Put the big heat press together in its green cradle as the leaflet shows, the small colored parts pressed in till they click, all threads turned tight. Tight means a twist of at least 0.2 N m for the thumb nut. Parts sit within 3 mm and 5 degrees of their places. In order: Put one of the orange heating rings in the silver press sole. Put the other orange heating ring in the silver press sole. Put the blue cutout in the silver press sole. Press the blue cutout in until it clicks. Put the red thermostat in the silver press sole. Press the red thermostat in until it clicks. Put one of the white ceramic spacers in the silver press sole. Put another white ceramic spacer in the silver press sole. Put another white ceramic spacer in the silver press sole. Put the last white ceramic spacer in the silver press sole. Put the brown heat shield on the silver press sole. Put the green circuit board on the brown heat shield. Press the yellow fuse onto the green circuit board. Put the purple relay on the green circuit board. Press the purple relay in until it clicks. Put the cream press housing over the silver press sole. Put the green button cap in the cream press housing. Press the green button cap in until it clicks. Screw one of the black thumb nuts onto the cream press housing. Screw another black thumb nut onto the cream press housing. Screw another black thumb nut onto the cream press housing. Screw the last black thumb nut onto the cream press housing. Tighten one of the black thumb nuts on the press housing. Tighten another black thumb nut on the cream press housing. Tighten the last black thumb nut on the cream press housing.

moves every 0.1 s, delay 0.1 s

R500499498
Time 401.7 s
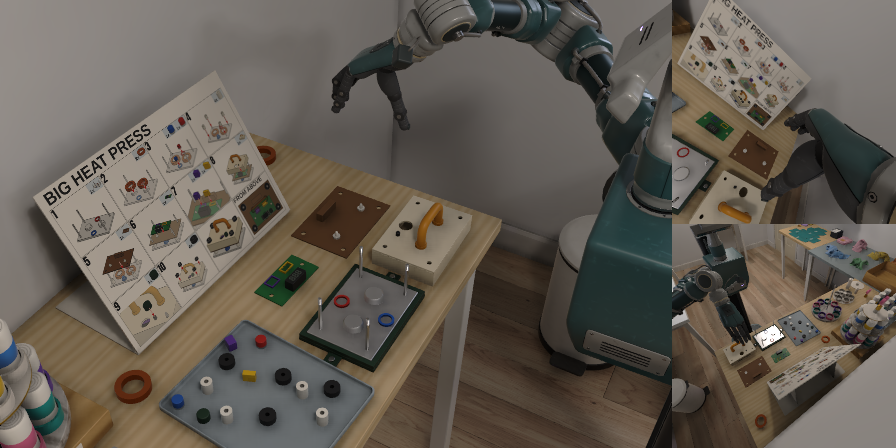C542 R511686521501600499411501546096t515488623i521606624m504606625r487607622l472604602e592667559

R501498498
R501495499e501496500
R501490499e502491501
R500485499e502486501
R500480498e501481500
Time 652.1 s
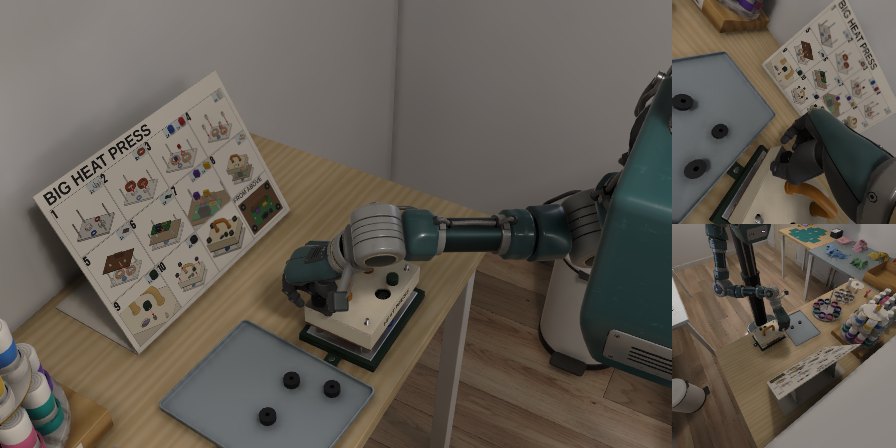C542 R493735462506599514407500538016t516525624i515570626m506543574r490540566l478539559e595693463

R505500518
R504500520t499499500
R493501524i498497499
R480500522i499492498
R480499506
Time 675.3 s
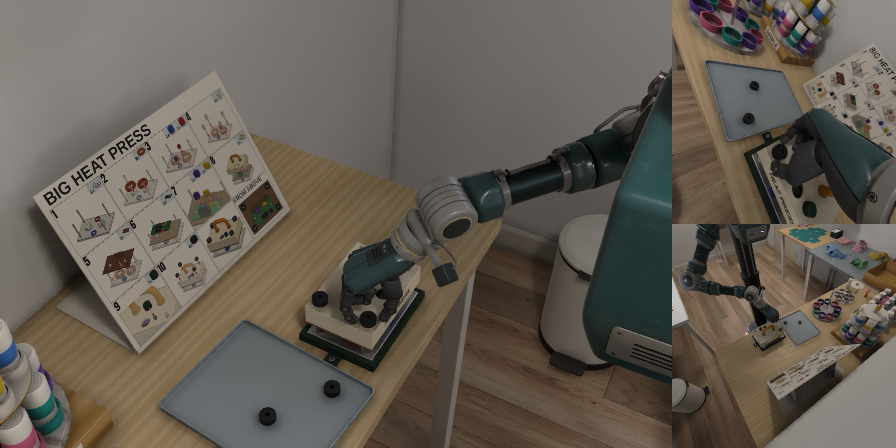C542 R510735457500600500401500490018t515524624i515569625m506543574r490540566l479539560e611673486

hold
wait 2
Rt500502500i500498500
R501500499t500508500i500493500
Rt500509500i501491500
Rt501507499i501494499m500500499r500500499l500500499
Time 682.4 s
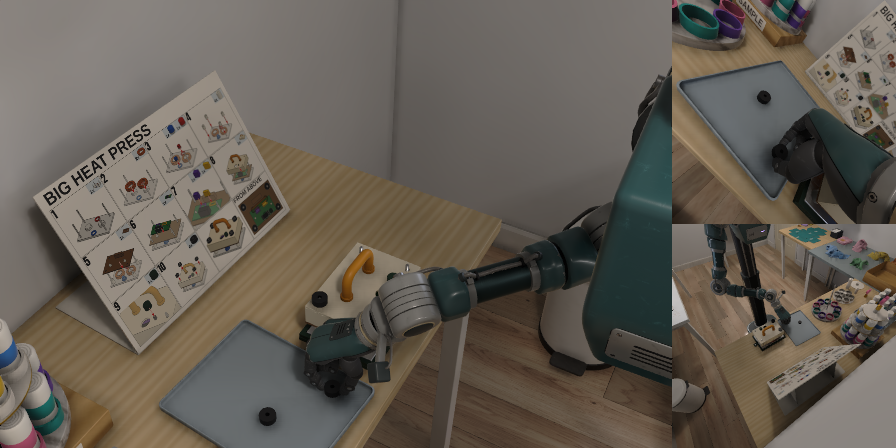C542 R496753439500600500403500526010t515529624i515564625m507544567r490541559l479540554e598695458

R501474499m500500497l500501498
R501463499500499500500m500501498r499501498
R501453500500498500500e497493516
R502448504e495490520
R503447511500498500500
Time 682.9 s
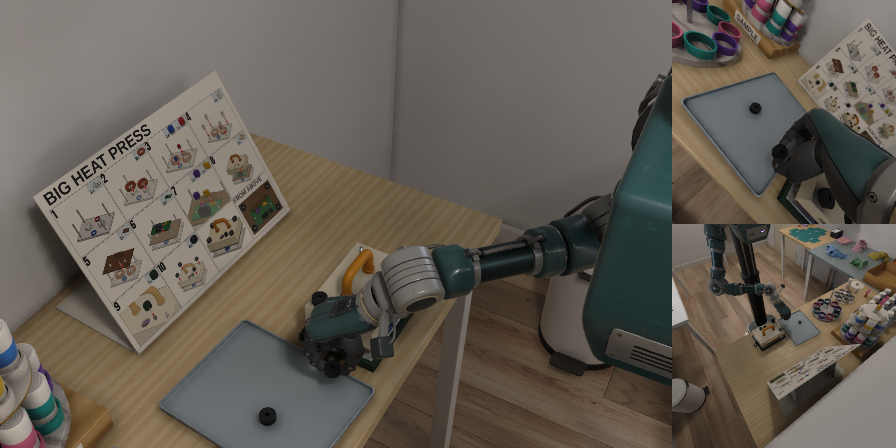C542 R496739439500600500403500524010t515529624i515564625m507544563r490542556l478541551e598693462

R505450519500498500500
R507457528500497500500
R509464537500497500500
R510473544
R510481549500498500500
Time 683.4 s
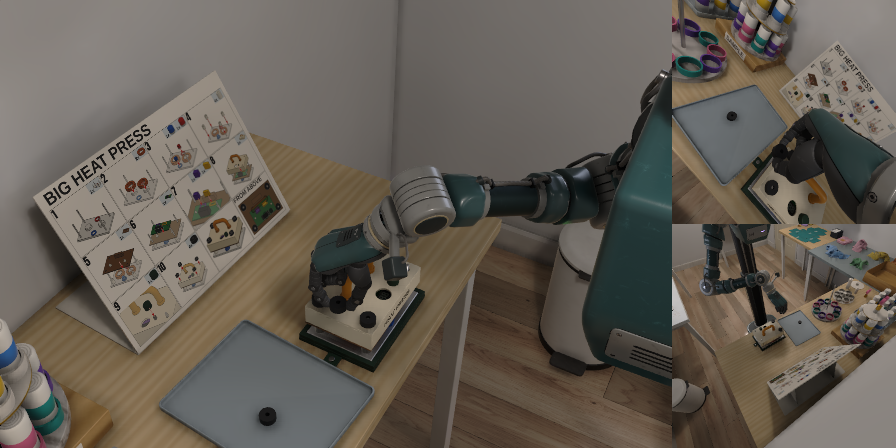C542 R499716451499600500402499520010t515529624i515564625m507544563r490542556l478541551e598685475

R510488551500498500500
R511492552500498500500
R511497552500498500500
R511502551501498500500
R510512549501498500500
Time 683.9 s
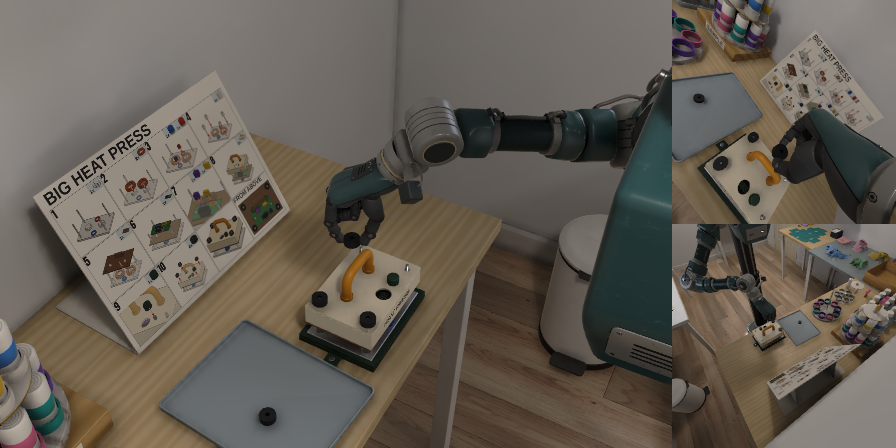C542 R505710480499600500401499516010t515529624i515564625m507544563r490542556l478541551e611668490

R509522544
R507531532500499500500
R505535519
R502529507
R501519501
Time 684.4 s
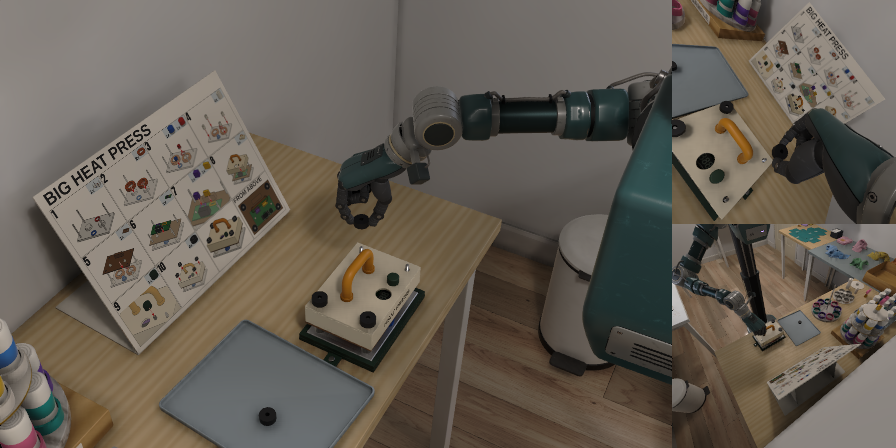C542 R508723498500600500401500514010t515529624i515564625m507544563r490542556l478541551e614667491

R500509498
hold
hold
hold
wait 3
R501504499
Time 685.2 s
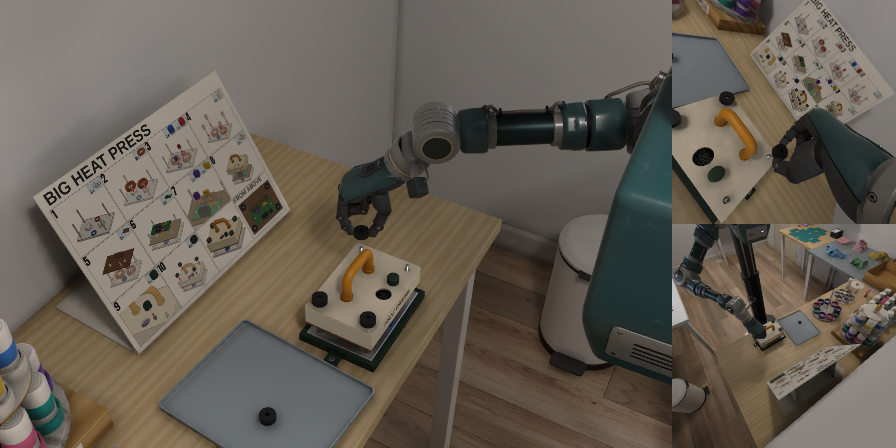C542 R508727498500600500401500514010t515529624i515564625m507544563r490542556l478541551e613668490

R501508498
R501512498
R500511498
R500510498t503511497i502488496m500501499r500501500l500501500
R500508498
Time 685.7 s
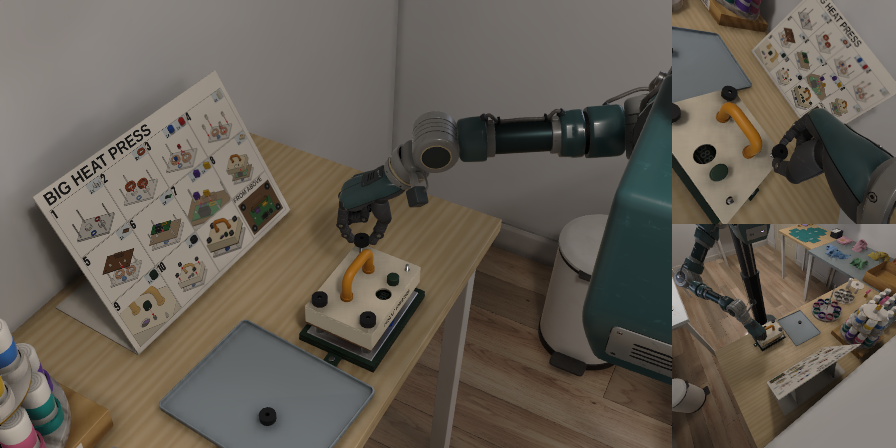C542 R508732497500600500401500514010t515529624i515564625m507545563r490542556l478541551e613670489

R500507499
R500506499
hold
hold
R501499498
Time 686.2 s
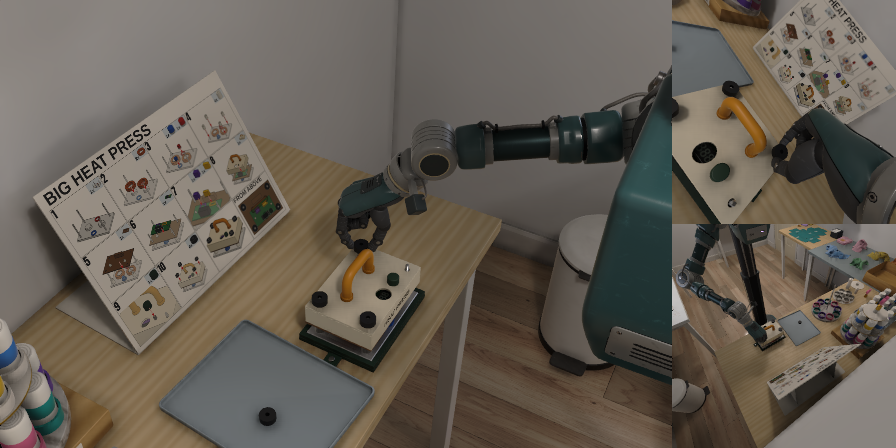C542 R508735498500600500401500514011t515529624i515564625m507545562r490543556l478542551e612671488

hold
Rt500509498i501492498
Rt500503499i500497499
R500500498t500499500i500501500
R500499499t500498500i500501500
R499498501t500498500i500501500
R492498511t500498500i500502500
R485498518t500498500
R489499506
R497499486t501503499
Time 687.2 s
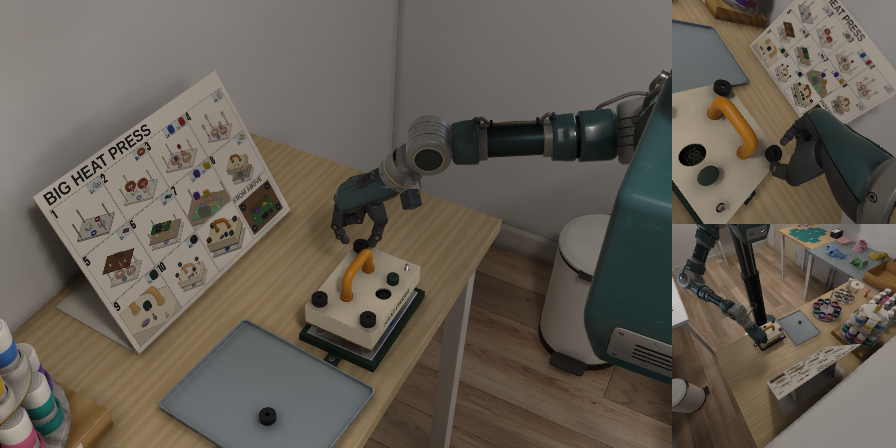C542 R505734502500600500401500514020t515521624i515567625m507545562r490543556l478542551e608671489

R498499473
R496499471t507504500
R511499475t510508500
R530500486t508511499
R528500504t501503500i500501500m500499504r500498502l500499501
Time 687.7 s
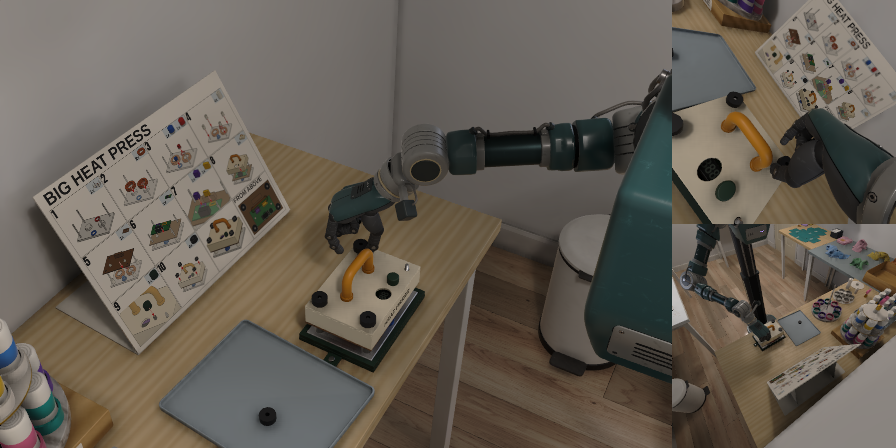C542 R505734493500600500401500514019t516523624i515567625m507545562r490543556l478542551e610673486

R512500518t498499500i500502500m500498507r500499504l501498505
R504499525m500498507l500499503
R505499529t498498500m500499505r500500502
R489500527i498500500r500500502l500500502
R471501514i498493499
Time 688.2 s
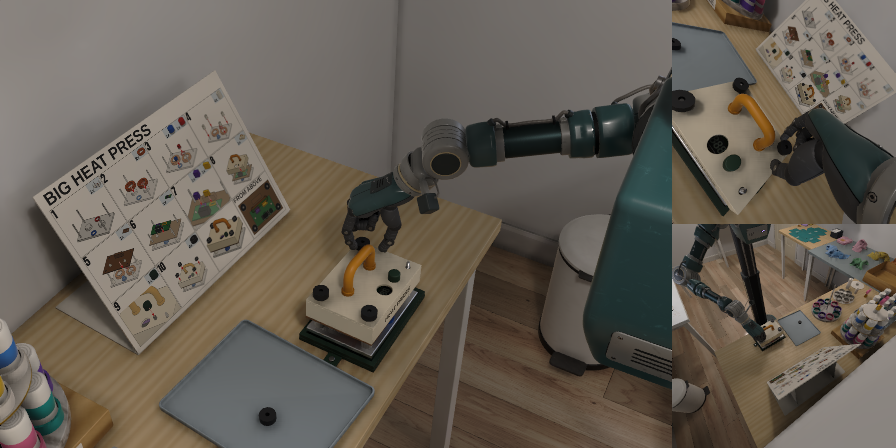C542 R512734499499600500401499513020t516525624i516576626m507543570r490542560l478540555e616667489

R472498493m500501501r500500502
R489498478i500499500m499500502r500500502l501500502
R497499472r500500502
R496499471t505501501m500500502r500500502
R512500475t510505501l500499501
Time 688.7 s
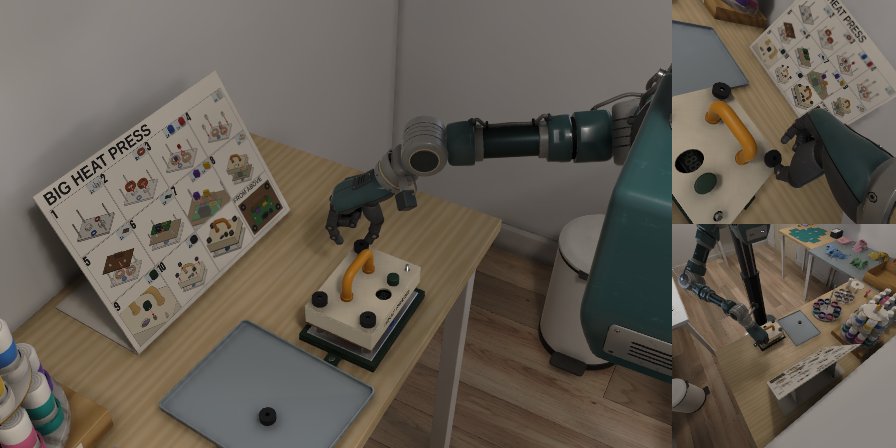C542 R505734497500600501401500514025t507517624i515570625m506543573r490541563l479540558e609673487

R530500485t509510500r500499501
R528500504t503504500r500499501
R511499518t499501500r500499501l501500501
R503499525t498499500r500500501
R504500529r500500501
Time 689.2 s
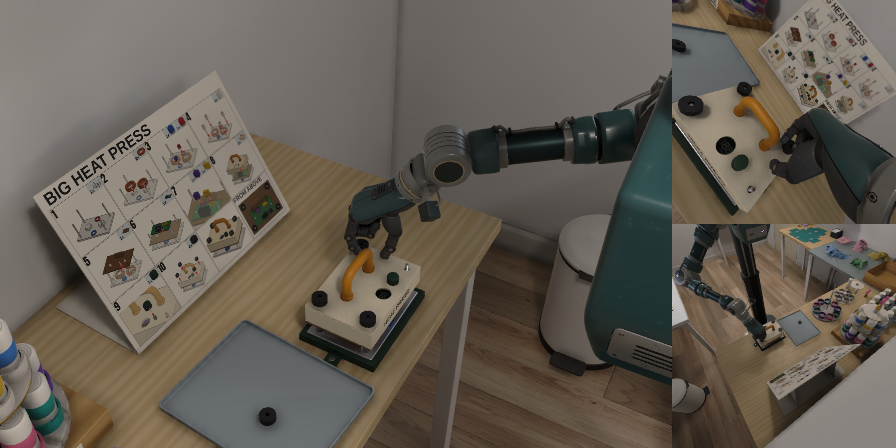C542 R512734495499600499401499513017t516525625i517570626m507543573r490540565l479539559e616668489

R490500525
R471500512i499492499
R473498492i500498500
R489499478
R497499472
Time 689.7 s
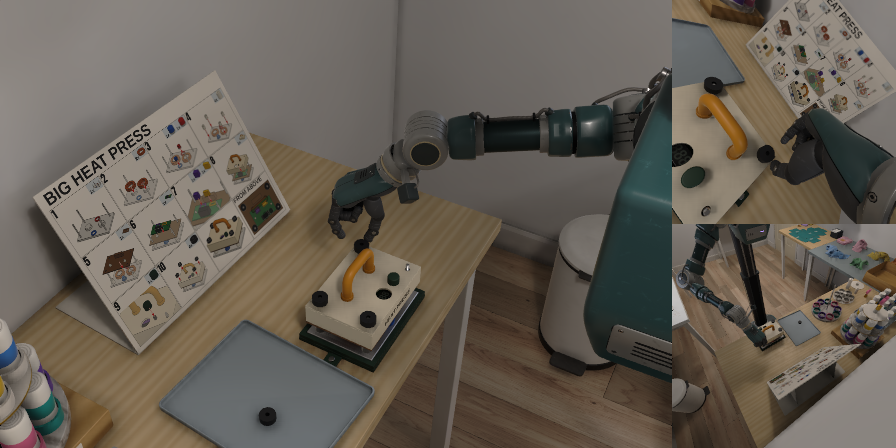C542 R505735503500600500401500514018t515524625i515569625m507543574r490540566l479539560e608670489

R496499472
R512500476t510506500
R530500485t509510499
R528500504t503504499m500500501
R511499518t499500500
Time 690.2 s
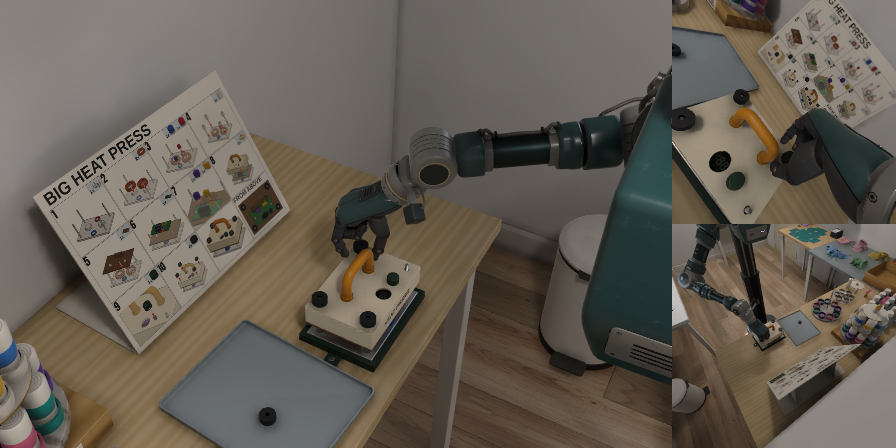C542 R509735492500600500401500514018t516524624i515569626m507543574r490540566l479539560e614671487

R504499525
R505500528
R490500524
R471500511i499492499
R472498492i500498499
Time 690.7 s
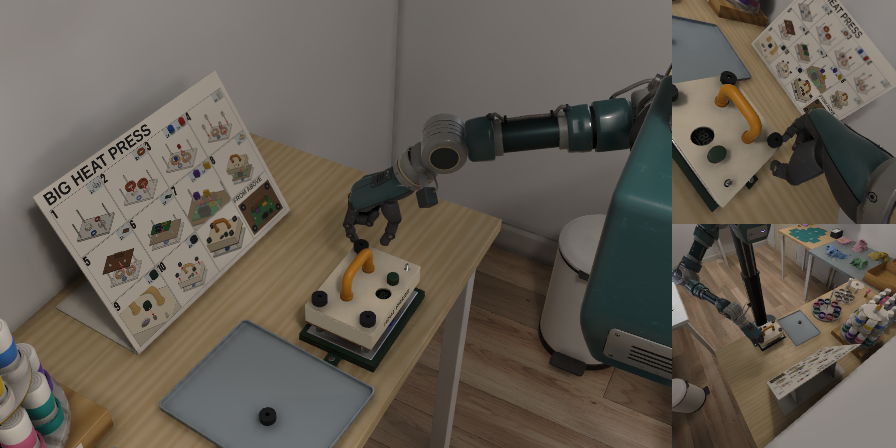C542 R511735502500600500401500514019t516524624i515571626m507543574r490540566l479539560e615667490

R489499479
R497499473
R497499472
R512500475t510506500
R530500485t509510499
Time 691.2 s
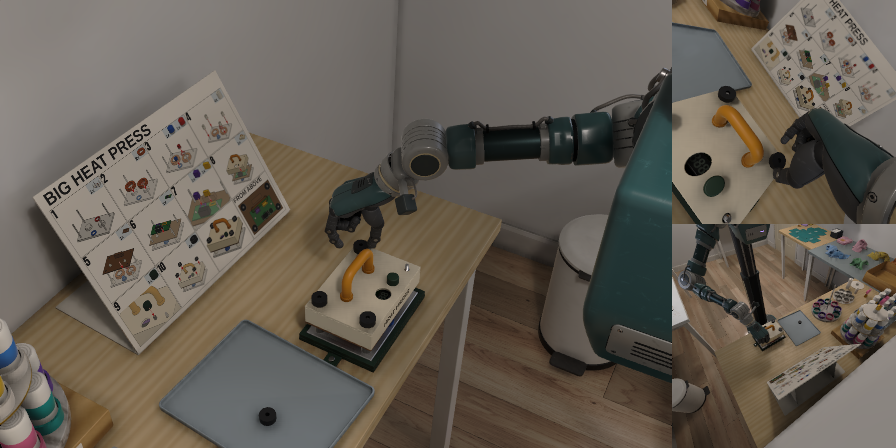C542 R504734496500600500401500514025t509516625i515569625m507543574r490540566l479539560e609672488

R528500503t503504500
R511499518t499500500
R504500525
R505500529t498499500i498501501
R490500525i498495500
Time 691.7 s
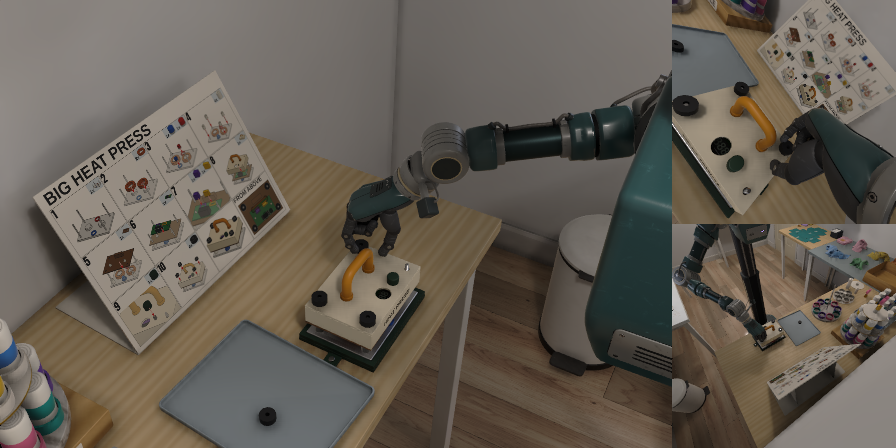C542 R512734498499600500401499513021t516524624i516577626m507543574r490540566l479539560e616666490

R471500511i499491499
R472498492i500497500
R489499478
R497499472i500501500
R495499473t506502500
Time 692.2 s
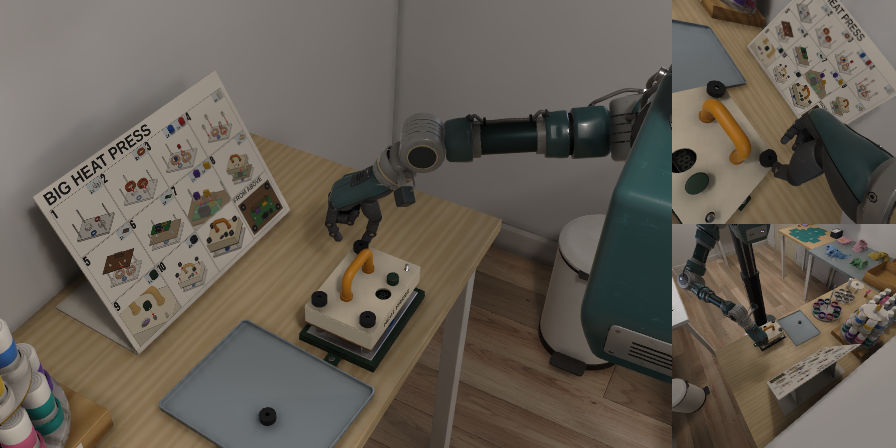C542 R505735500500600501401500514020t508521624i515569626m507543574r490540566l479539560e609671488

R503499488t510506500
R515500505t509510499
R517500511t504508499
Rt500504500
Rt498499500
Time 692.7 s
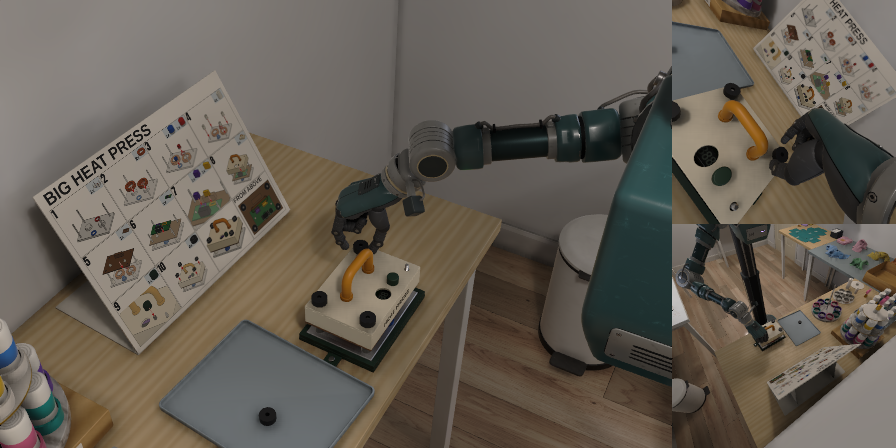C542 R508735497500600500401500514016t518525624i515570625m507543574r490540566l479539560e612670489

Rt497497500
hold
hold
hold
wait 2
R501499499
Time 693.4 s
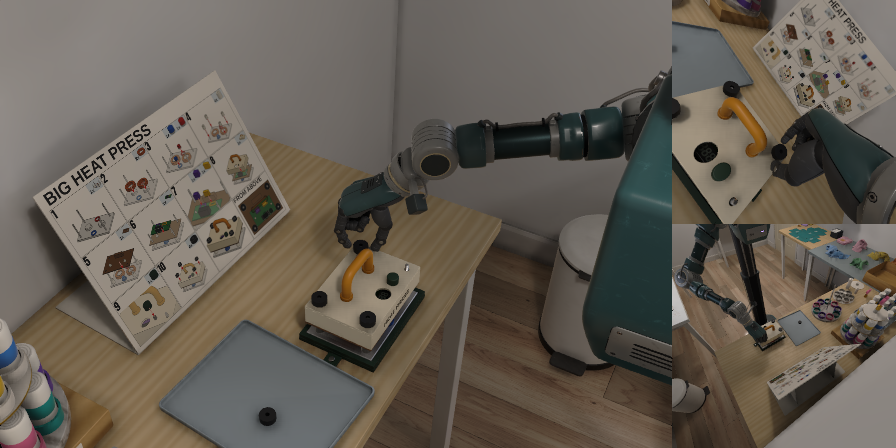C542 R508734498500600500401500514018t515524624i515570625m507543574r490540566l479539560e612670489

hold
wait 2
R492499510
R485499519
R489499507
R498500486t500502500
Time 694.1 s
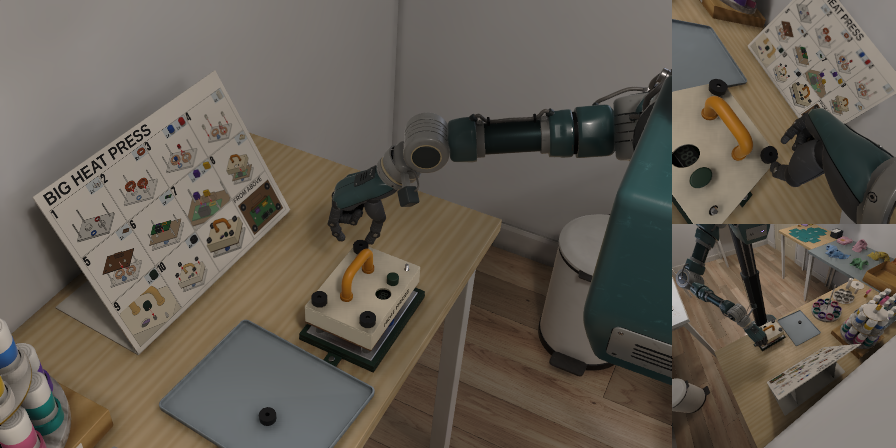C542 R504734502500600500401500514019t515523624i515570625m507543574r490540566l479539560e608670490

R499500473
R496499470t505501501
R512500475t508505501
R530500486t508509500
R528500505t502503499
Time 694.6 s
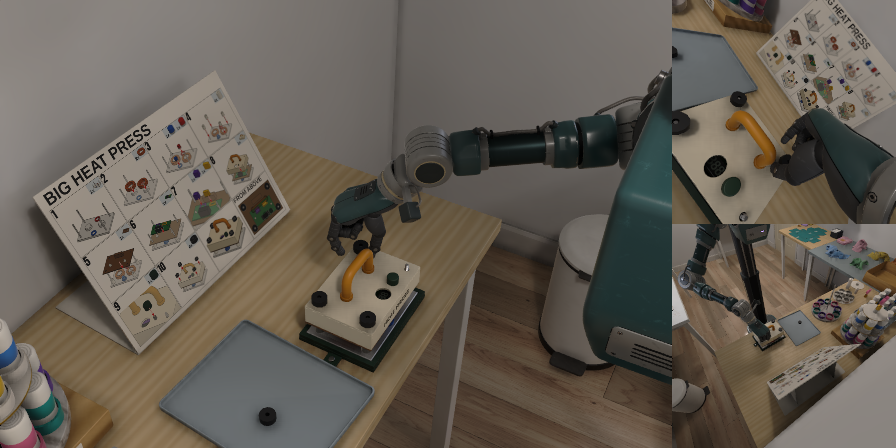C542 R507734492500600500401500514019t515523625i515570625m507543574r490540566l479539560e610672487

R511499518t499500499
R504500525t498499500
R505500529501501499500
R490500525i498493499
R471499511i500490499
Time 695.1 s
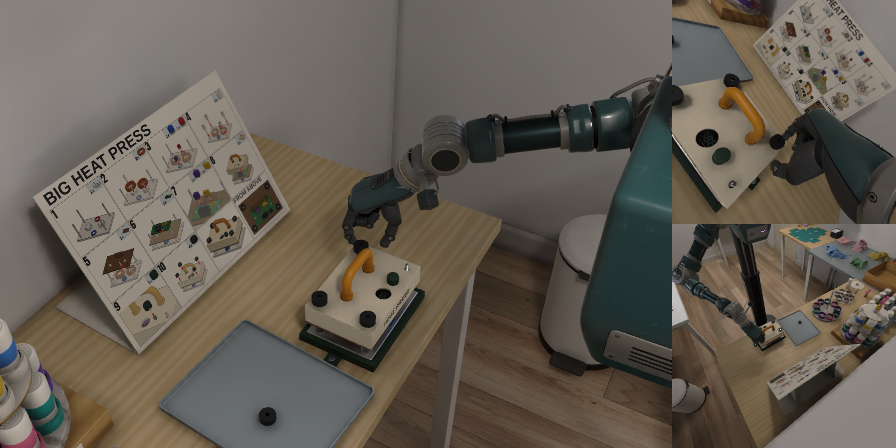C542 R512735503500600500401500514019t515524625i514572626m507543574r490540566l479539560e615666491

R472498492i500497500
R489499478
R497499472i500501500
R497499471t505501500
R512500476t510504500
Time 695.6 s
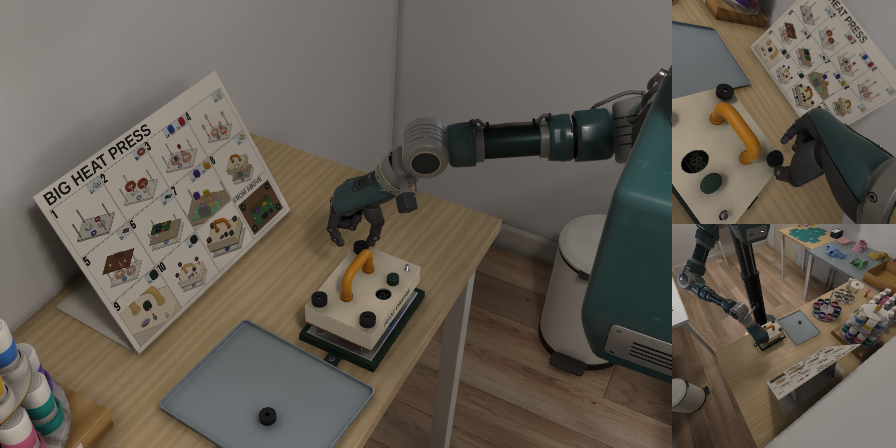C542 R505734496500600500401500514025t508517625i515570625m507543574r490540566l479539560e609672488

R530500486t511509499
R528500505t503503500
R509499517t499500500
R492500517
R487500514501499499500
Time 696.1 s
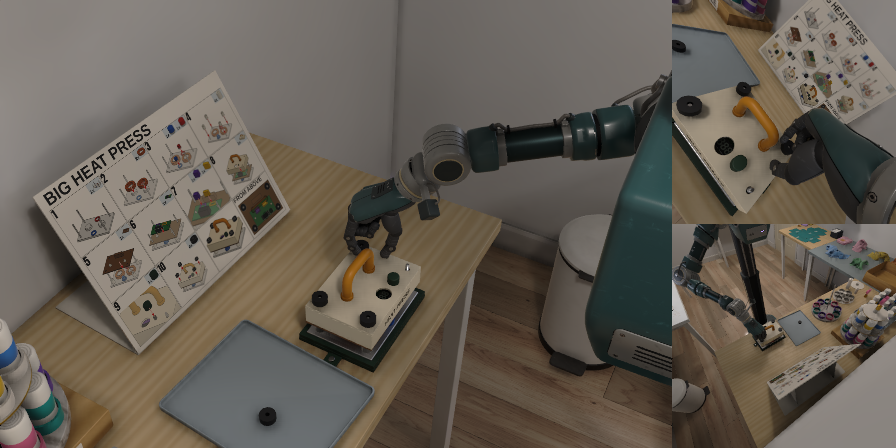C542 R511734495499600499401500513018t516524624i516571626m507543574r490540566l479539560e615668489

R491500508501494499500t499500500
R497500501500487500500
R500499498501483500500
R501499498501482500500
R499499498500482500500
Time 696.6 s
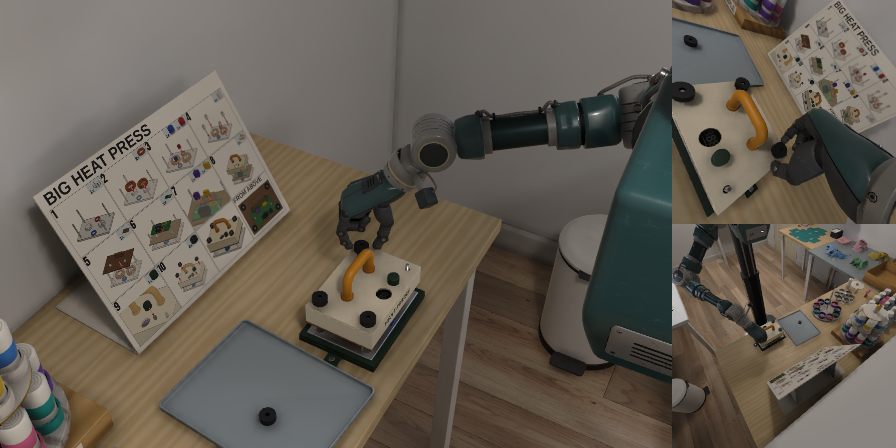C542 R509735498500600500400500495018t515524624i515570625m507543574r490540566l479539560e611666492

R500499499500482500500
R500500499500482500500
R501499499500482500500
R500500498500482500500
R500499498500482500500
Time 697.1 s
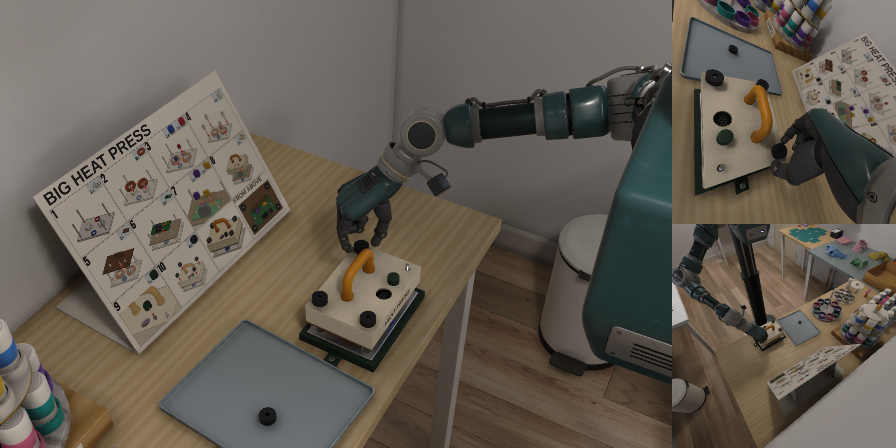C542 R509735498500600500407500464018t515524624i515570625m507543574r490540566l479539560e607664494

R500499498500482500500
R500499499500483500500
R501500499501489500500
hold
R501499498500499500500
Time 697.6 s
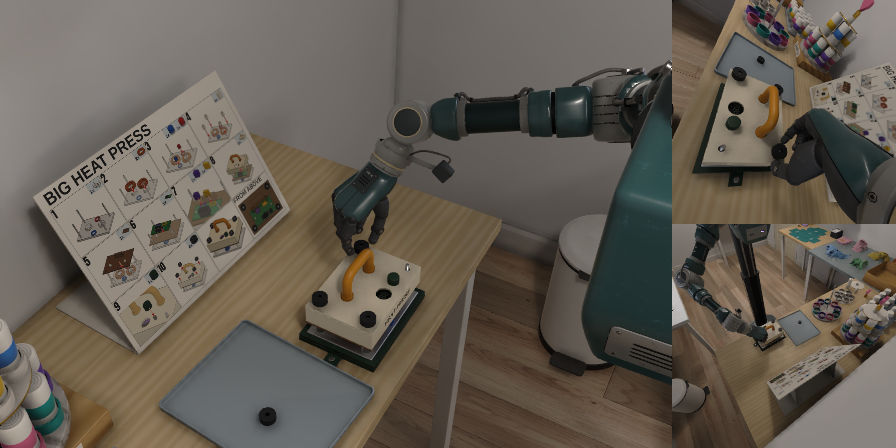C542 R508735498500600500419500442018t515524624i515570625m507543574r490540566l479539560e602665494

hold
hold
hold
Rt500505500i500494500
R501499499t500511500i501488500
Rt500504499i501495499
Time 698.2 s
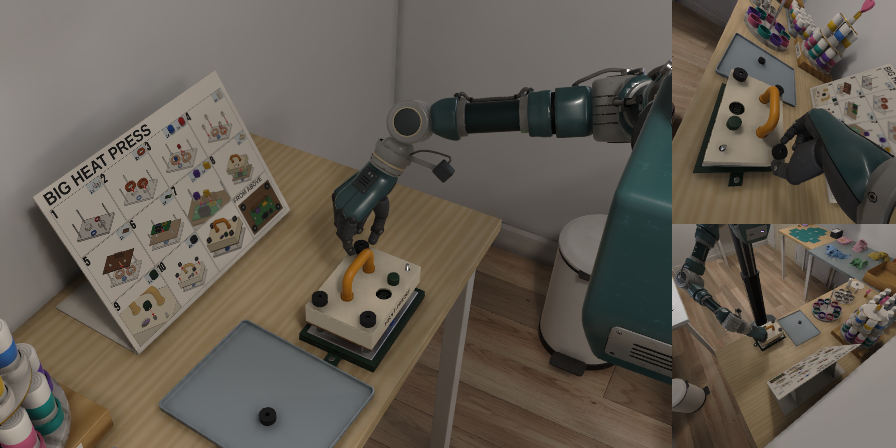C542 R509735498500600500419500441014t515526624i515567626m507543574r490540566l479539560e602665494

R501500499500502500500t501511497i502488496m500500497r500500498l500500498
R501500499500511500500t502520492i504479491r500500497
R501499499500521500500t503526490i505474489m500500497l501500497
R501499498501527500500i504475490m500500497r500500497e517493502
R501499497500529500500i498474489m500500497r500500497l501501497
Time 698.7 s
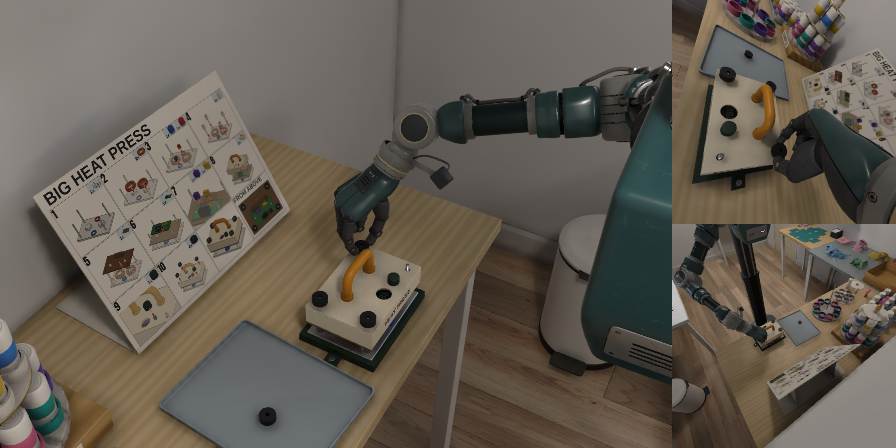C542 R508735498500600500409500458006t513532623i527562625m507543571r490540563l479539557e605664494

R501499496500528500500t509524491m500500497
R500499497500528501500t513524491i492476489m500500497r500500497l500500498
R500499496500528501500t515524491i491477489m500500497l500500498
R499498497500528501500t516524490i492477488m500500497r500501497l500500498
R499499501500529500500t515524490i497476489m500500497l500501498
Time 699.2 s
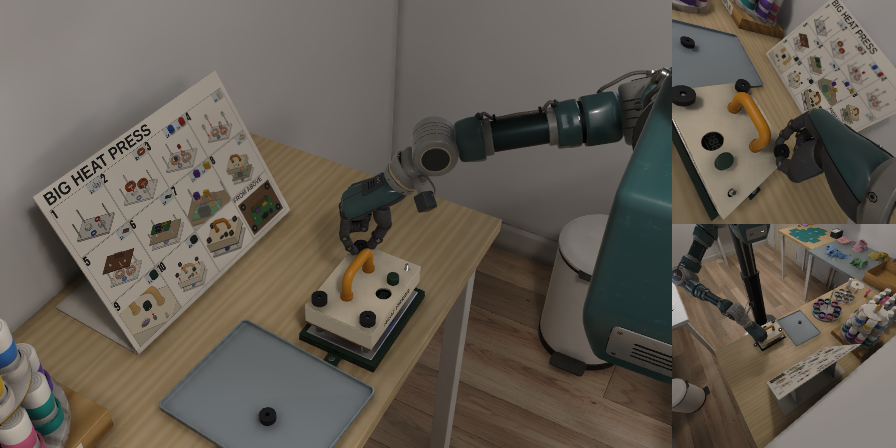C542 R509735497500600500400500506005t513533623i519562625m507544566r490540559l479540553e611665493

R501499503500529500500t509524490i502478491
R502498501500529500500t504523490m500501498r499501499l500501499
R501498501501528500500t502523491i502477490l500501499
R502498501501522499500
R502498501501515500500t501521492r500501499
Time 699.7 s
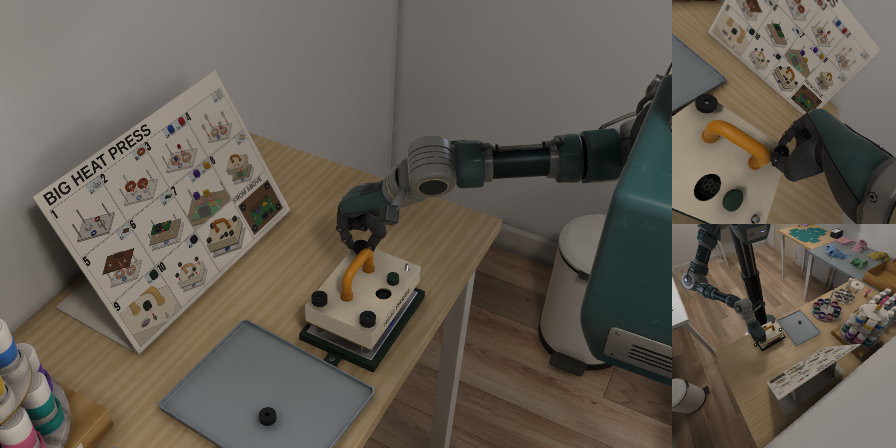C542 R508735498500600500416500555004t523534623i523562625m507545563r490542557l478542551e612677482

R500499500500511500500t498514495i495481492m500501499
R500499499500509500500t499517494i494479491r500501499
R501499500500509499500t500520492i497477489
R501499499500500500500t503523491
Ri499476489
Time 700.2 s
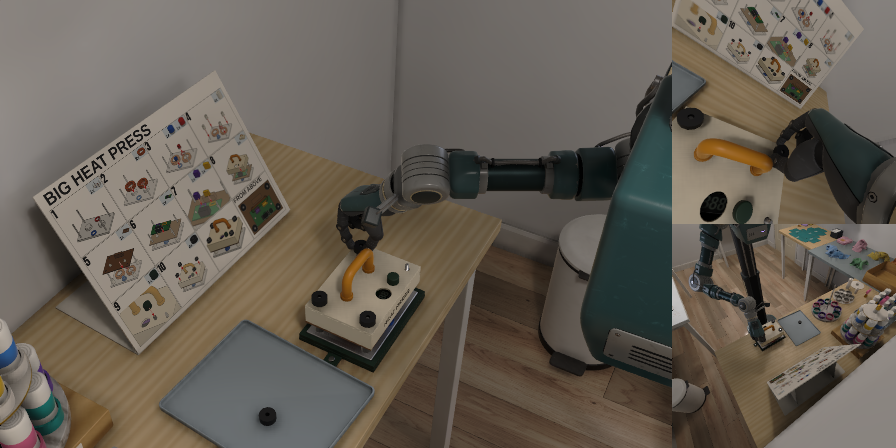C542 R508735497500600499424500565001t521534623i527555623m507546562r490543556l478542551e610681478

Rt498522491i492486494m500500501
Ri494486494
Rt496510496i501484493
Rt497511496i503483492
Rt497510495
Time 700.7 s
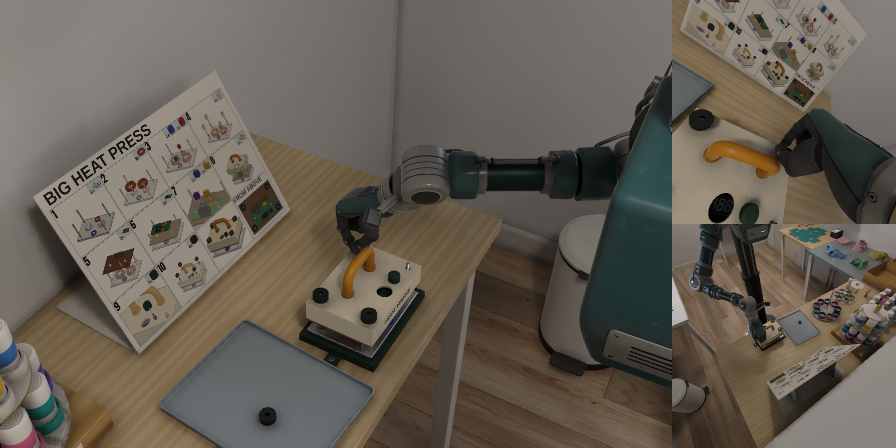C542 R507735496498600499422499563000t521547619i517552622m507545563r490543556l478542551e610681478

Rt497503498i502491496m500499502r500500502l500500501
R504500504t494488502i499506501m500500504r500498506l501497503
Rt494476504i498518503m500497508r500498505l501498507
R504500504501498499500t494477504i497520504m499499508r500498507l500499504
R505500505502484499500t497479503i496522504l500500503
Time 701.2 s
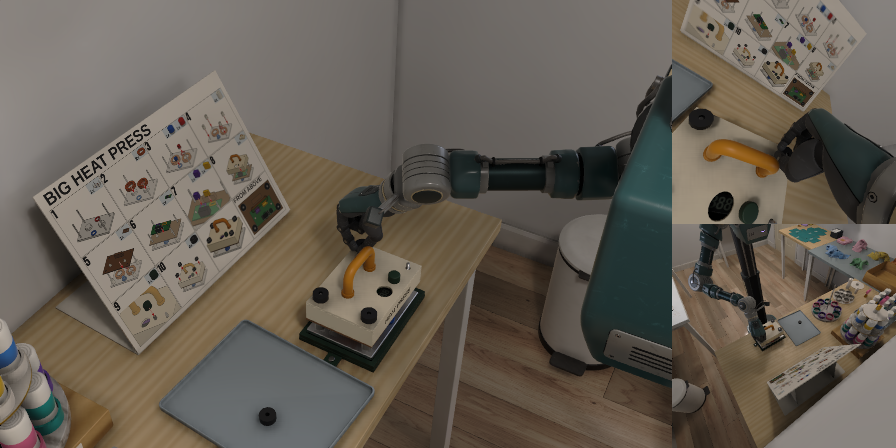C542 R507735495498600498422500562004t515530622i518556623m507543571r490540562l479539557e610680479

R505500507502467499500t499485502i495523503m500501504r500500504l500500502
R503501503501457499500t500496501i498509500m500500502l501499502
R502500501501456499500t501503500i500499500l500500502
R502499499501459499500t501505500i501496500
R502498501500461500500i501496500l500500501
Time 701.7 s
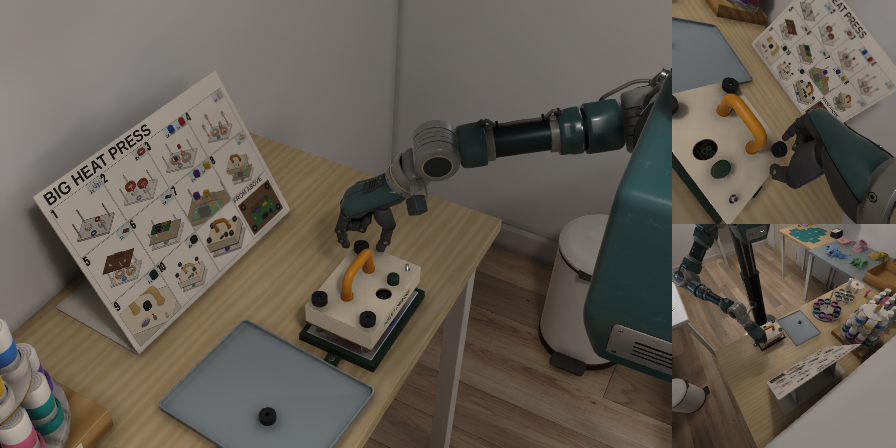C542 R509735498501600500400501508025t515520624i514576626m506543574r490540566l478539559e612667491

R503499501500462500500t500502500
R503499502500460500500
R501498500500461500500
R500498498500474500500i500498499
R500498498500489500500i500497499
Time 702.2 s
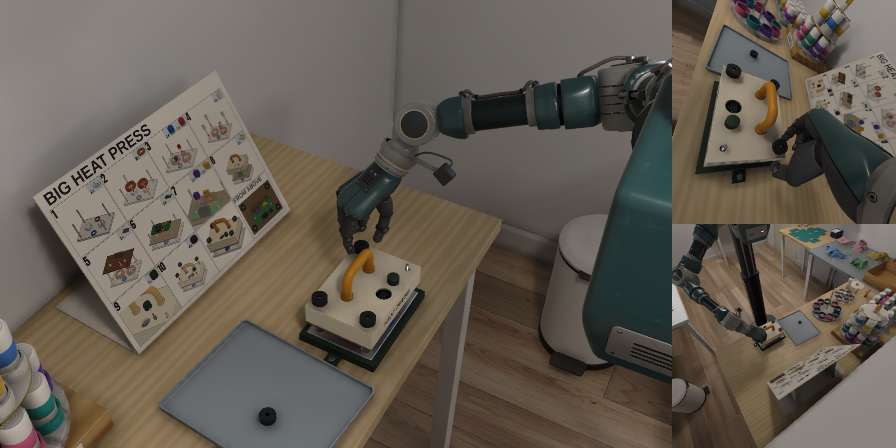C542 R510735499500600501416501445021t515523624i515574626m506543574r490540566l478539560e604661497

Ri500499500
hold
R501500499i500499500
Ri500498500
Ri500497500
hold
Rt500501501
R500500497t500507501i500499500
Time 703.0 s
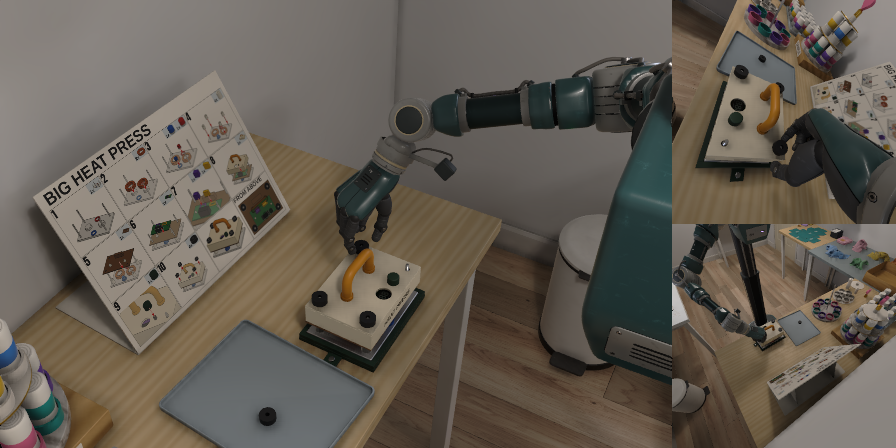C542 R510735499500600500419501442020t515523624i515573626m506543574r490540566l478539560e602662496

R499500496t500511500
Rt500503499i500496499
R499499498t501509497i501485497m500500498r500500498l501500498
Rt502517494i503475493m500500497r500500497l501500497
R500499499500502500500t503524490i505471489m500500497r500500497
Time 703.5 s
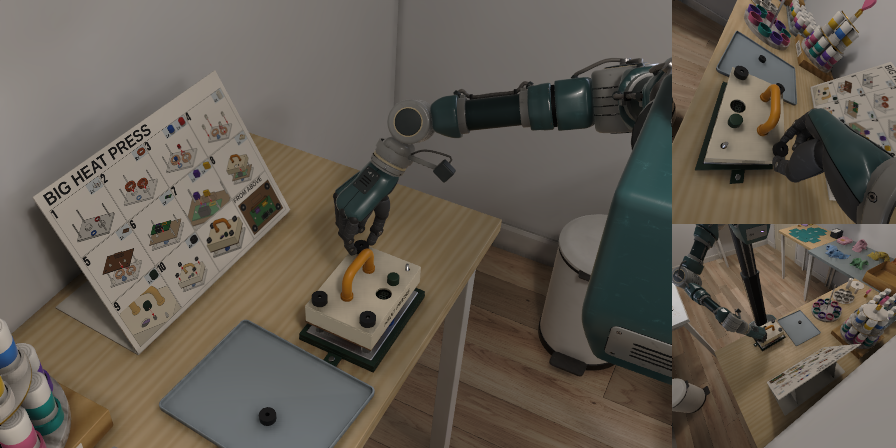C542 R509735498501600500419501442007t516533623i515567625m506543572r490540565l479539558e602662496

R501499499500511500500m500500497r500500497l501500497
R502499499500521501500t502522491i503473489m500500497r500500497
R503499498500527501500m500500497r500500497l501501498
R502499498501528500500m500500497r500500497l500500498
R501499501501529500500t507523491i505473490m500500497l500500498
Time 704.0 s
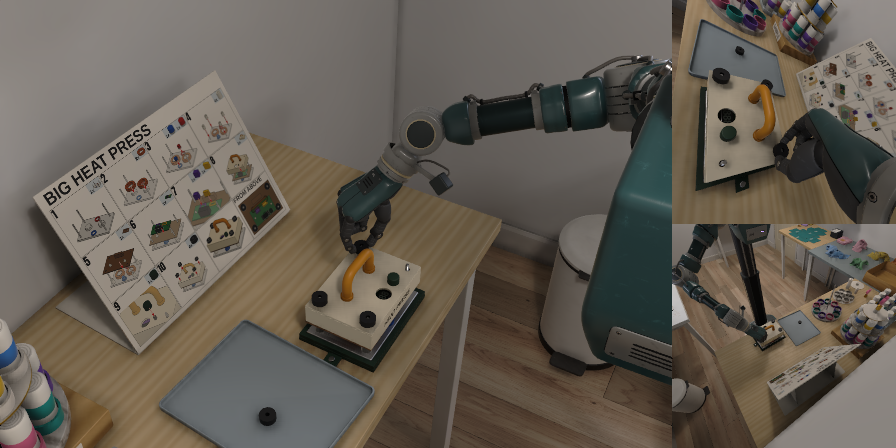C542 R509735497501600500404501471006t511533623i515566625m506543567r490540560l479540554e608660496

R500499501500528501500m500500497r500501497l500500498
R501499501500522501500
R501499500500515500500t510523491i501473489m500501498l500501499e504502498
R501499500500511500500
R500499499500500500500t512523491r500501499l500501499
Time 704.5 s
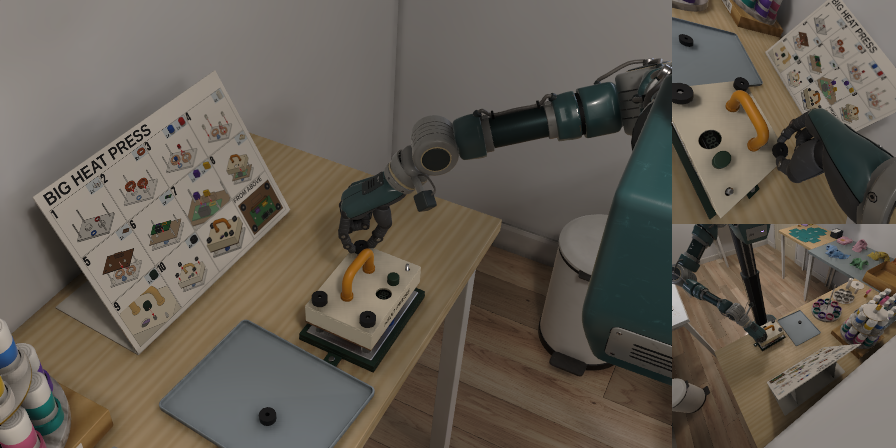C542 R509735498500600500400500503006t510533623i521565625m506544564r490541558l479540552e611661495

hold
Rt513524490m500501499l500501499
Rt513524490r499501499
hold
Rt513523491
R501499498t506511497i498486496
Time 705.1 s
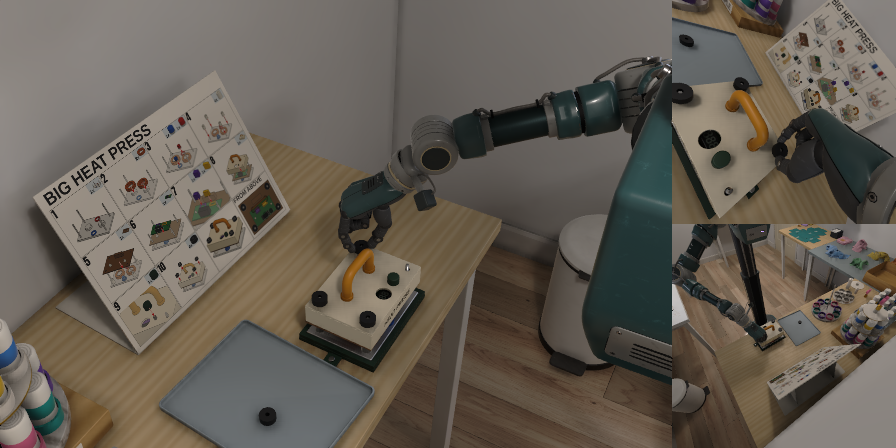C542 R509735498500600500400500501007t512533623i520565625m506545563r490542556l478541551e611661496

Rt499500500i500501500r501500500
Rt500499500
R501499499t501498500i501501500
R500495499i501501500
R500488499500501500500t501497500i501502500
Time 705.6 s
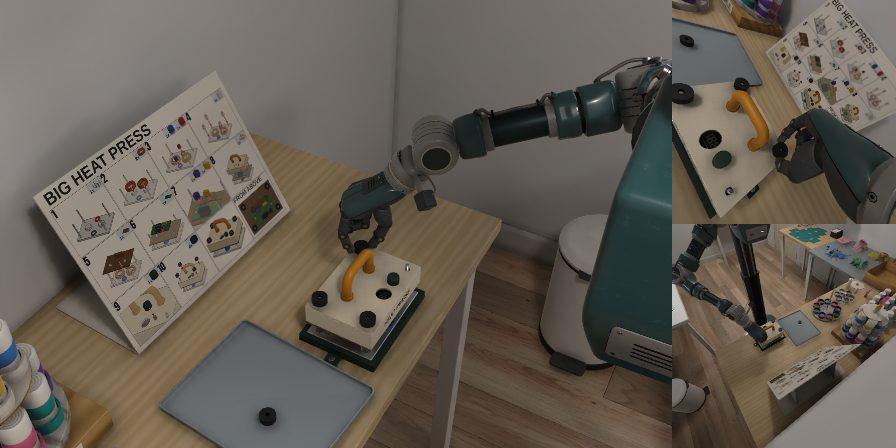C542 R509735498500600500400500501010t511531623i521567626m506545563r491542556l478541551e611661496

R499476497500503500500t502491501i499508500m500499505r499499502l500499501
R498463493500505500500t502491501i496507500m500499506r499498506l500498505
R494456484500507500500t502493501i496504500m500500506r499500505l500499504
R488456473500509500500t502497500i496499499m500500506r500499503
R481468461500510500500m500499505r500500502l501499504
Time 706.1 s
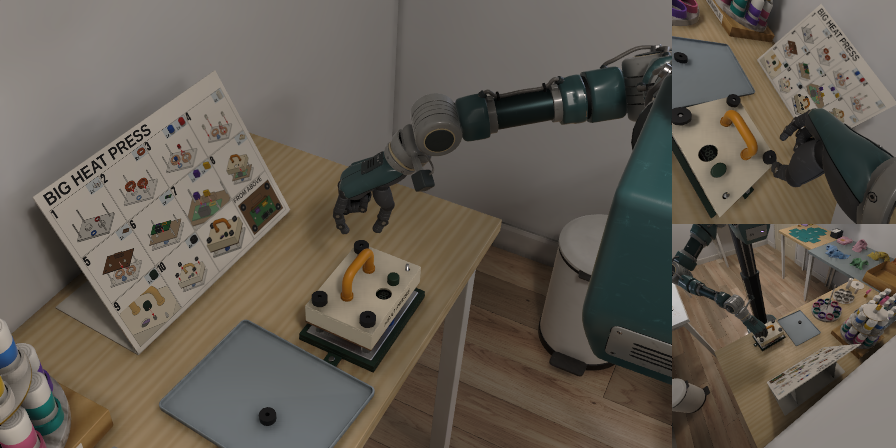C542 R508722496500600500400500508023t513522624i518575626m506544568r490541561l478540555e612657498

R476484452500509500500t501499500i498499500m500499504r500500502l501499504
R474499448500508500500r500501503
R474510448500507500500r500500502
R475516449500507500500r500500502l500500501
R475517449500506500500r500499501
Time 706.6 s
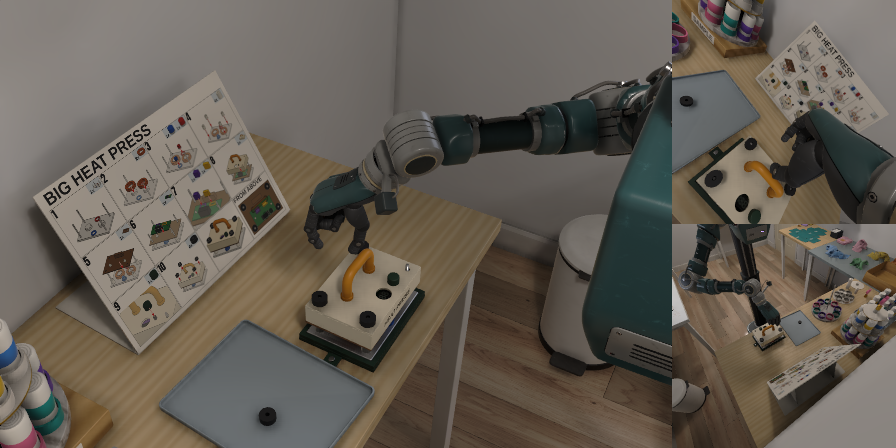C542 R495716471500600500403500524023t515520624i515574626m506543574r490541565l479539559e596674487

R475517449501506500500r500499501
R474518449501506500500
R474519449500506501500
R475521450500506501500
R477524453500506500500
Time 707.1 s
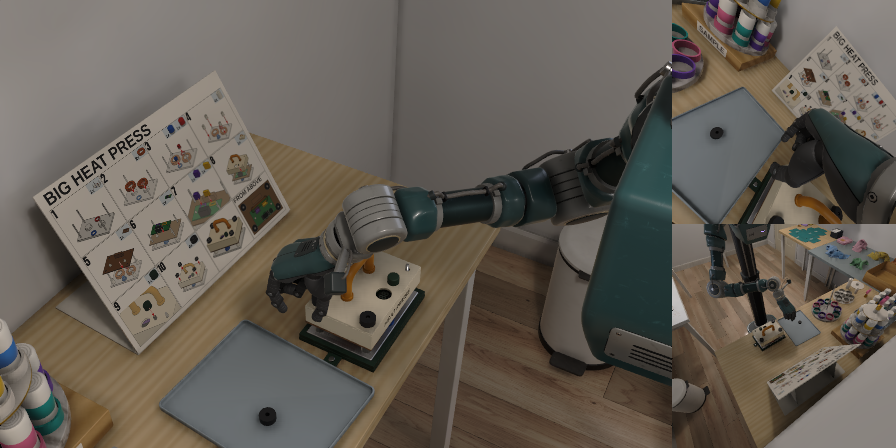C542 R481725445500600500406500535023t515520624i515573626m506543574r490540566l478539560e579688468

R479528456500506500500
R482530464500505500500e480509468
R487530474500503501500e487506477
R493525486500502501500e493503486
R498521493
